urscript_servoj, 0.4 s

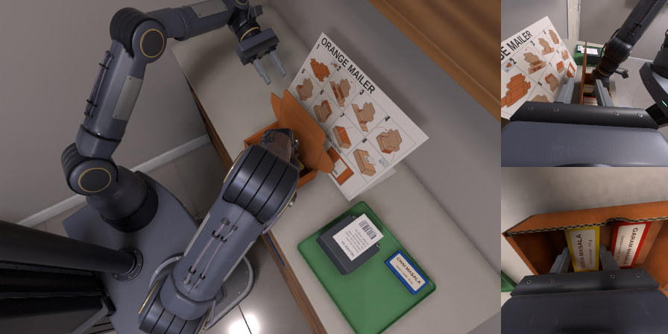R joints -23 54 -5 95 -37 34 56, 510 -46 22, 17 -2 -98, 11 99 0, 54. L joints 1 54 -19 54 60 98 66, 598 121 250, -12 -93 -35, -99 11 4, 40. Torso joints 555. Base. Camera 231 -288 865, 21 35 -91, 78 -62 -6
servoj([-0.3984, 0.9380, -0.0789, 1.6646, -0.6432, 0.5928, 0.9824]) # right
rq_move(130) # right
servoj([0.0224, 0.9433, -0.3279, 0.9427, 1.0439, 1.7114, 1.1557]) # left
rq_move(163) # left
set_torso([0.555])
set_base([0.000, 0.000, 0.0000])

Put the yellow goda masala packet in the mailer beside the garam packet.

servoj([-0.3968, 0.9403, -0.0812, 1.6658, -0.6455, 0.5867, 0.9819]) # right
rq_move(102) # right
servoj([0.0227, 0.9440, -0.3277, 0.9416, 1.0440, 1.7119, 1.1562]) # left
set_base([0.000, 0.000, -0.0003])
